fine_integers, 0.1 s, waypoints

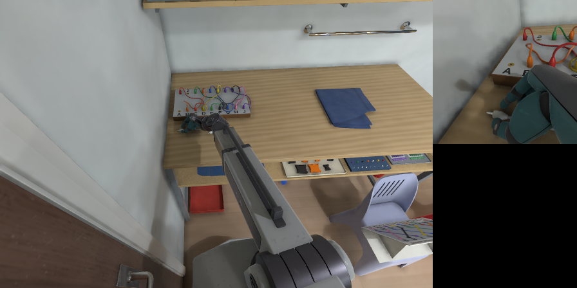R 701 274 850, -5 72 -69, 100 4 -3, 4, tips 15 31 122, 15 64 123, 7 36 86, -9 32 78, -18 32 70. Base. Head -5 53. Camera 28 166 1606, 60 -5 -80, -8 -100 0
70099,27426,84969,-17131,-17562,-6962,416,1488,3111,12169,1541,6443,12253,656,3610,8647,-855,3164,7822,-1815,3211,7029,0,0,0,-808,9291

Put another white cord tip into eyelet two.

70116,27656,84611,-17048,-17637,-6922,401,1490,3110,12136,1515,6429,12274,655,3649,8584,-856,3153,7769,-1781,3277,7039,3,24,4,-915,9300
